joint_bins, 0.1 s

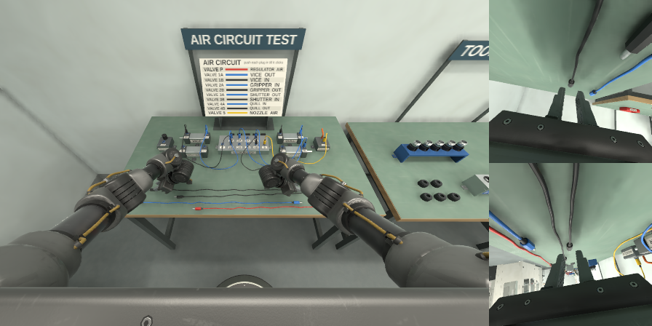R joints 46 2 -56 37 -69 -97 5, 563 -257 41, 14 -76 -64, 98 19 0, 22. L joints 49 17 -59 39 -70 -86 5, 565 414 43, 4 77 -64, -100 5 0, 22. Torso joints 936. Base. Head 0 52. Camera 126 0 775, 62 0 -78, 0 -100 0

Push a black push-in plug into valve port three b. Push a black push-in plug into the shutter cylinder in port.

132 129 120 120 141 140 119 50 129 131 120 124 141 139 118 50 128 128 128 128 128 128
